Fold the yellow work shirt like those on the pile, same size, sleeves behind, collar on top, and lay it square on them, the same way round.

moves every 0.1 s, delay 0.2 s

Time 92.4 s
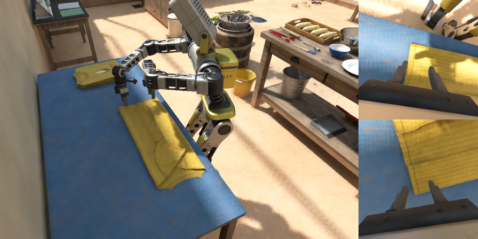C540 R412740569504600493544492410053e451674632 L453739588503600492544491411054e467668523

R500505501 L499507502
R500504500 L499505500
L500503500
R500501500499500500500
hold
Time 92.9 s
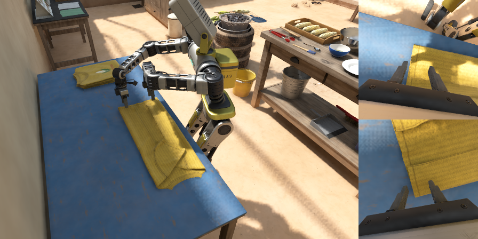C540 R412743569504600492544491411053e451676632 L452742589504600492544491411054e468671526

hold
R500502500 L500502500
R500504500 L500504500
R500507500 L500507500
R500508500 L500508500
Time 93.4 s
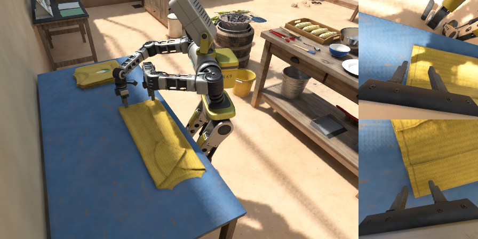C540 R412743569504600491544490411053e451676632 L452743589504600492544491411054e468671526

R500508500 L500508500
R500508500 L500508500
R500509500 L500509500
R500509500 L500509500
R500507500 L500507500
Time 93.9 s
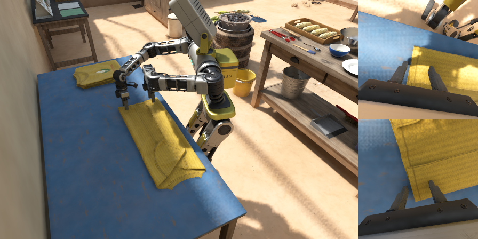C540 R412748569504600491544490411053e452678631 L452747589504600492544491411054e469673527

R500505500 L500505500
R500503500 L500503500
hold
hold
R501502499500500499496 L500502498499500499495
R501502498499500499490 L501502497498500499490
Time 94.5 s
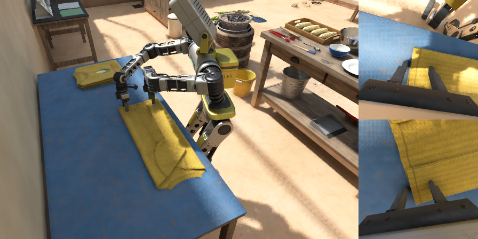C540 R412750569504600491544490411053e452679631 L452750589504600492544491411053e469675527

R501502497498500499500 L502502496
R502502496498500499492 L502502496498500499490
R502502495497500499500 L502502495497500498490
R502502495497500498496 L502502496497500498497
R503502495497500498500 L502502495497500498500
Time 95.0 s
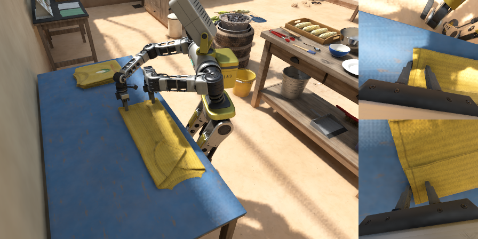C540 R412750569505599490544489411035e452680630 L453750588504599490544489411034e469675527

R503502495497500499494 L502502496497501499495
R503502495496500499500 L502502495497500498500
R502502496496500498495 L502502496497500498495e502506502
R502502496 L502502496497500499500e502507501
R502502496498500499494 L502502496498500499493
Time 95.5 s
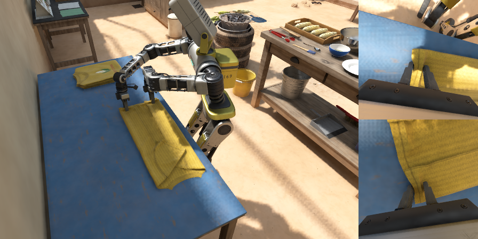C540 R413750567506599486543484411027e452681631 L453750587507599486543484411027e470675529

R503502495 L502502496
R502501495499500499495 L502501496499500499496
R502501495 L502501496
R501500497500500500496 L502501496500500500495
R501500498 L501501497500500500500
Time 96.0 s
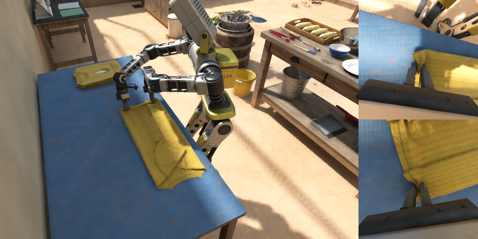C540 R414750566508598483543481412012e452681631 L454750585508598483543481412014e470676528

R501501499 L501501497
hold
hold
hold
R499501500500500500497 L500501500500500500496
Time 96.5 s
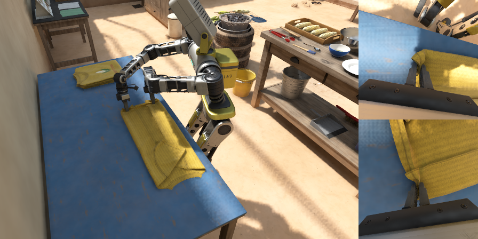C540 R415750564508598483543481412007e452681630 L455750584508598483543481412010e470676527

hold
R500501500500500500503
hold
R499501500500500500495
hold
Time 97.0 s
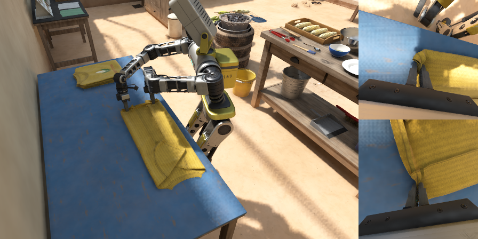C540 R415750564508598483543481412004e452681630 L455750584508598483543481412008e470676527

hold
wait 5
R500498500 L500499499
R501495499 L501495498
R501491497501500501500 L502491496501500500500
R502488495502500501500 L503489495502500501500
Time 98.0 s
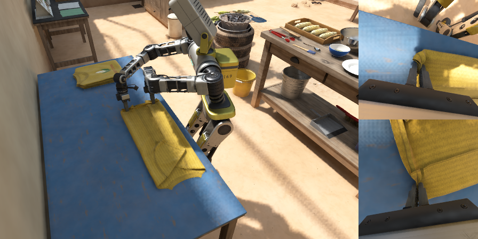C540 R415750564509598483543481412004e452681630 L455749584508598483543481412008e470676527

R503486492502500501500 L503487493502500501500
R504486491502500501500 L504486492502500501500
R505486491 L504486491502500501500
R505486490502500501500 L505486490502500501500
R505486489502500501500 L505486489502500500500
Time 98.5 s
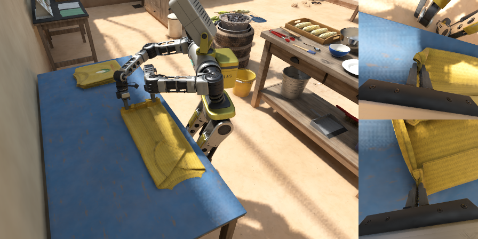C540 R416743561507599486543484411004e451678629 L456743581507599486543484411008e467672520

R506487488502500501500 L506487488502500500500
R507487487502500501500 L506487487502500501500
R507487486 L507487487
R507488486502500500500 L507488486501500501500
R506489487502500501500 L507490486502500501500
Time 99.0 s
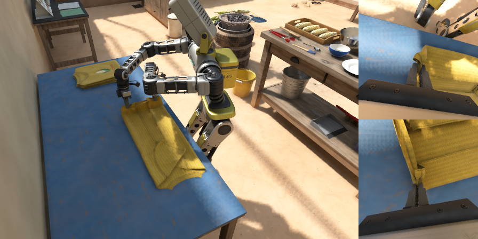C540 R419737556505599489543488411004e450674624 L459737575505599489543488411008e465667510

R505492489 L505492489
R504495492 L503494492
R502497496 L502497496
R501499499501500500500
R500500500
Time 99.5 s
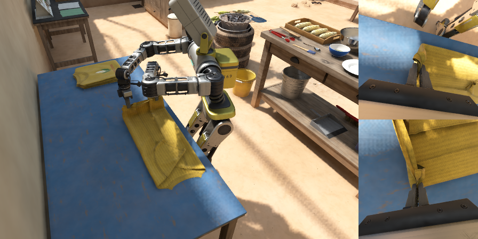C540 R422731549504600492543491410004e449671619 L462731568504600492543491410008e465664502

hold
hold
hold
R501498498 L501498498
R502496496 L502495496
R503493493 L503492494501500500500
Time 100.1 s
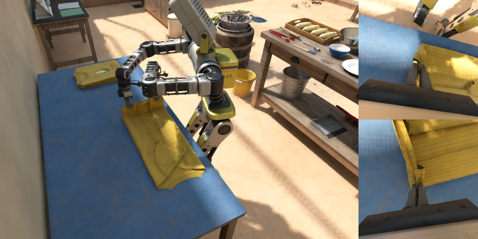C540 R422731548504600492543492410004e449671619 L463731568504600492543491410008e465664501

R504490491 L504491492
R506488489 L505488489
R507486487501500501500 L507486487501500501500
R507484485 L508484485
R508483484501499500500 L508483484
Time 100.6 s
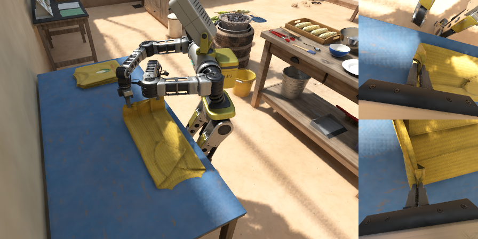C540 R424727544504600492543491410004e448669616 L464726564504600493543492410008e465662497

R508483485501500500500 L507483484501500500500
R507483484501500501500 L508483484
R508483484 L508483484
R508482484501500500500 L508483484501500500500
R507482485501500500500 L507483484
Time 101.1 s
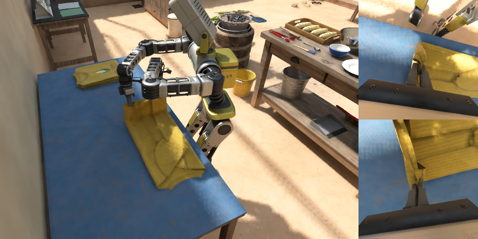C540 R428718536503600494544494410004e448664608 L468717556502600495543494410008e467657487

R508483484 L507483484
R508483484501500501500 L508483485500500500500
R508483485502500501500 L508483485501500501500
R508483484 L508483484
R508483484 L508483484
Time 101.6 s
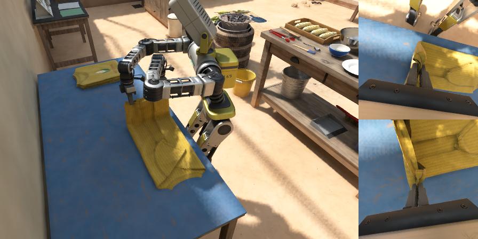C540 R432708528502600496544495410004e450659599 L473708547502600496543496410008e471652477

R507482484501500501500 L507483484501500500500
R507483484 L508483484
R508483484 L508482484
R508483485501500500500 L508482485501500500500
R507483486 L507484486
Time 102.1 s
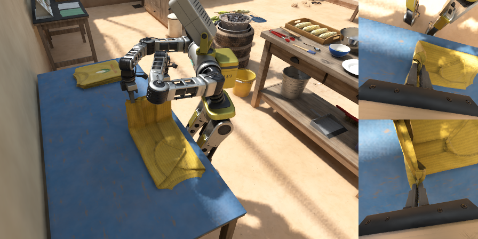C540 R436700520501600498544498410004e453653590 L476700539501600498543498410008e477648467

R507485486501500501500 L507485486
R506487488 L506487488500500500500
R505490490 L505490490
R504492493 L503493493
R502494495501500500500 L502494495
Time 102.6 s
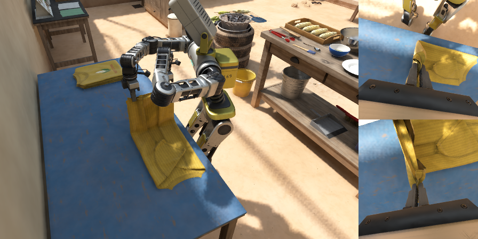C540 R440691512500600499544499410004e458648581 L480691531501600499543499410008e483645460

R501497497 L501497498500500500500
L501499499
hold
L500500500
hold
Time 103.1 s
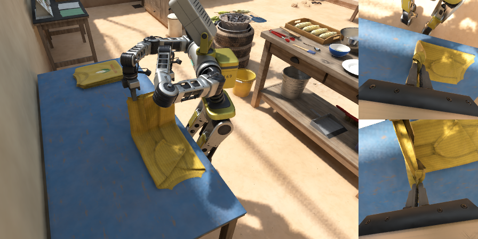C540 R441688509500600500544500410004e460646577 L482688529500600500543500410008e485644458

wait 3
R500500501
R499500501 L500500501 B500500501
B500500502
R500500501 B500500503
R500500501 L499500500 B500500504
R499500502500501500500 L499500501 B500500505
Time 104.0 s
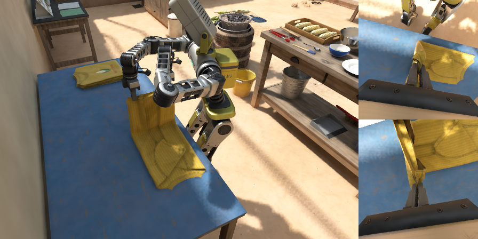C540 R441688509500600500544500410004e460647577 L482688529500600500544499410008e485644458

R498500503 L499500502501501500500 B500500506
R498500503 L499500502 B500500507
R498500504500501500500 L499500502500501501500 B500500508
R498500505 L499500503 B500500508
R497500506500502500500 L498500503500502500500 B500500509
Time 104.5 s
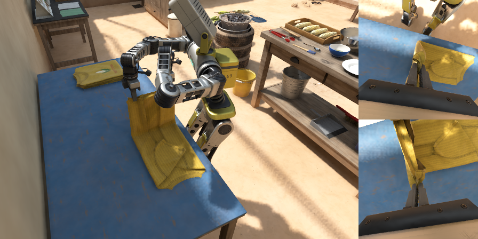C540 R442688508500600500545500411004e458647577 L482688528500600501545500411008e487644457

R497500506 L497500504 B500500510
R497500506500502500500 L498500504500502500500 B500500511
R497500506 L498499504500502500500 B500500512
R496500507500502500500 L498499504500502500500 B500500513
R495500508501502500500 L497500505500502500500 B500500514
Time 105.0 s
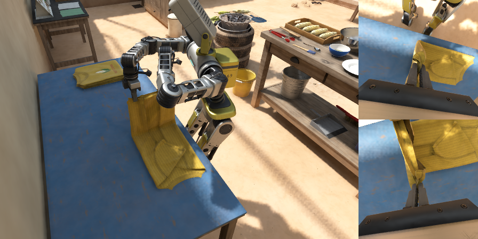C540 R442688507500600500545499411004e456647577 L482688528500600500545500411008e489644457

R495500509501503501500 L497500505500503500500 B500500514
R495500510500503501500 L497500505500503500500 B500500515
R495500510500502500500 L497500506500503500500 B500500516
R495500510500503499500 L496500507500503500500 B500500517
R494500510500503500500 L496500506500503500500 B500500517
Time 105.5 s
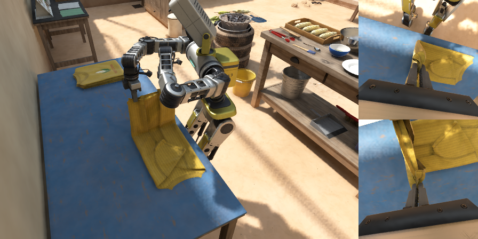C540 R443688507500600500546500411004e453647577 L482688527500600500546500411008e492644456

R493500511500503500500 L496500507500503500500 B500500517
R493500512500503500500 L496500507500503500500e496496506 B500500518
R494499513501503500500 L496500507500503500500 B500500519
R494499512501503500500 L496499507500503500500 B500500520
R493500512500504500500 L496500508501504500500 B500500521
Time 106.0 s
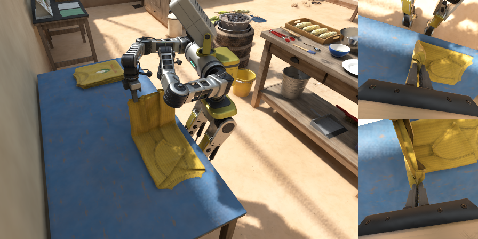C540 R443688506500600499547499411004e449647577 L483688527500600500546500411008e496643457

R492500514500504500500 L496500509500504500500 B500500521
R492500514500504500500 L495500509500504500500 B500500521
R492500515500504500500 L495500509500504501500 B500500522
R492500514500504500500 L495500508500504501500 B500500523
R492500514500504500500 L495500509500504500500 B500500523
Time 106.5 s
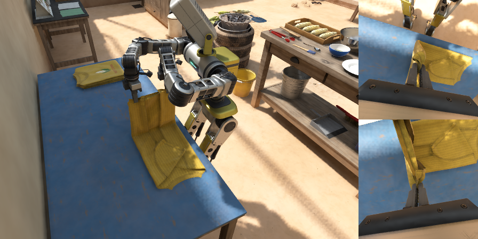C540 R443688505500600500547500412004e444648576 L483688526500600500547500412008e501643457

R492500515501504500500 L494500509500504500500 B500500523
R491500516501505500500 L494500510500505500500 B500500524
R491500516500505500500 L495500510500505500500 B500500524
R491500517500504500500 L495500510500504500500 B500500524
R491500517500504500500 L494500510501504500500 B500500524
